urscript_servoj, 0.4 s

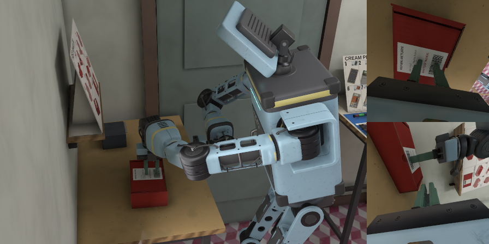R joints 60 35 -104 128 -48 -96 6, 400 -100 118, 100 8 -6, 6 1 100, 8. L joints 90 3 -88 70 76 -87 -19, 500 -27 82, 1 0 -100, -100 -7 -1, 29. Torso joints 495. Base. Camera 452 1344 1089, -5 -87 -50, -100 5 0
servoj([1.0431, 0.6092, -1.8146, 2.2300, -0.8358, -1.6671, 0.0967]) # right
rq_move(236) # right
servoj([1.5684, 0.0553, -1.5278, 1.2149, 1.3328, -1.5188, -0.3391]) # left
rq_move(187) # left
set_torso([0.495])
set_base([0.000, 0.000, 0.0000])

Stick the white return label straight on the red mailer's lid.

servoj([1.0863, 0.7537, -1.7893, 2.3965, -0.8059, -1.6529, 0.0545]) # right
rq_move(139) # right
servoj([1.6748, 0.2701, -1.4724, 1.4173, 1.4375, -1.6232, -0.3608]) # left
rq_move(140) # left
set_torso([0.494])
